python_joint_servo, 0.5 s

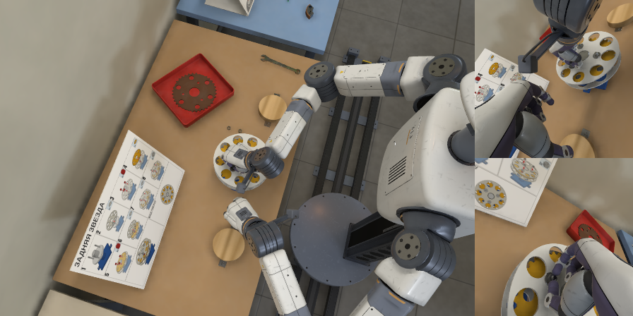R joints 53 9 -80 89 16 -95 94, 539 28 105, 1 0 -100, 94 -35 0, 3, tips 16 34 106, 18 59 108, 7 45 62, -10 43 55, -22 42 50. L joints 31 60 -43 124 58 -62 12, 459 197 196, 0 1 -100, -76 66 1, 49, tips 15 -3 124, 15 -91 125, 6 -44 74, -10 -40 66, -22 -39 60. Torso joints 822. Base. Camera 449 434 1321, 7 -34 -94, -96 -29 4
right.servo_j([0.922, 0.154, -1.397, 1.550, 0.282, -1.664, 1.648])
right.gripper.move(0.003)
right.move_thumb(0.016, 0.034, 0.106)
right.move_index(0.018, 0.059, 0.108)
right.move_middle(0.007, 0.045, 0.062)
right.move_ring(-0.010, 0.043, 0.055)
right.move_little(-0.022, 0.042, 0.050)
left.servo_j([0.550, 1.043, -0.751, 2.172, 1.006, -1.088, 0.201])
left.gripper.move(0.049)
left.move_thumb(0.015, -0.003, 0.124)
left.move_index(0.015, -0.091, 0.125)
left.move_middle(0.006, -0.044, 0.074)
left.move_ring(-0.010, -0.040, 0.066)
left.move_little(-0.022, -0.039, 0.060)
torso.move(0.822)
base.move(0.000, 0.000, 0.000)

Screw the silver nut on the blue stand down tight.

right.servo_j([0.920, 0.152, -1.399, 1.547, 0.282, -1.667, 1.649])
right.gripper.move(0.010)
right.move_thumb(0.017, 0.029, 0.106)
right.move_index(0.017, 0.064, 0.108)
right.move_middle(0.007, 0.045, 0.063)
right.move_ring(-0.010, 0.042, 0.057)
right.move_little(-0.022, 0.042, 0.051)
left.servo_j([0.550, 1.044, -0.751, 2.173, 1.006, -1.088, 0.202])
